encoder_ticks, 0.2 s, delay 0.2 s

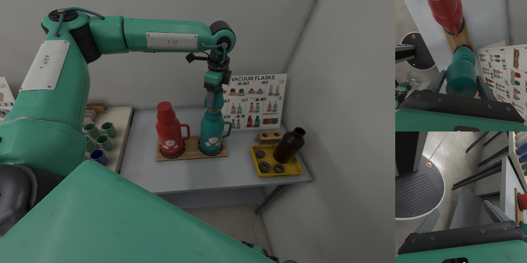R joints -33 8 -11 122 -133 81 -154, 219 -60 -6, -5 73 -68, 32 65 69, 110. L joints 102 42 -101 100 -81 86 149, 595 205 338, -1 0 -100, 100 4 -1, 74. Torso joints 731. Base. Head 27 50. Camera 123 36 737, 57 29 -77, 45 -89 0
1667,2134,1921,3438,537,2973,300,110,3210,2523,900,3182,1125,3030,3742,74,731,0,0,2048,2355,2617

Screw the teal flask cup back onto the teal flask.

1666,2134,1921,3438,538,2972,300,110,3158,2514,880,3156,1078,2979,3745,64,731,0,0,2048,2354,2616
